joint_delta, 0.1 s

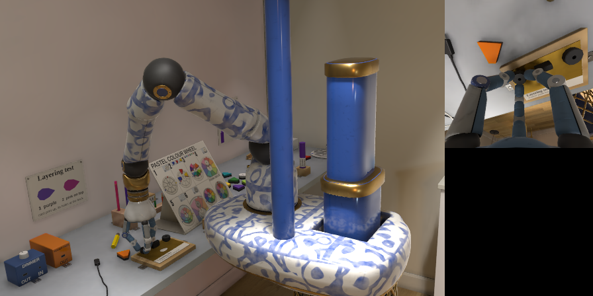R joints -68 50 -47 123 66 38 120, 389 185 40, 0 2 -100, -83 -55 -1, 20, tips 0 -17 146, 17 9 146, -15 10 147. Torso joints 469. Base. Camera -543 996 644, 59 -77 -26, -80 -59 -6

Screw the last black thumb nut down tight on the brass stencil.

R464529457499532535745485t500510495i487492493m514492493 B500500500
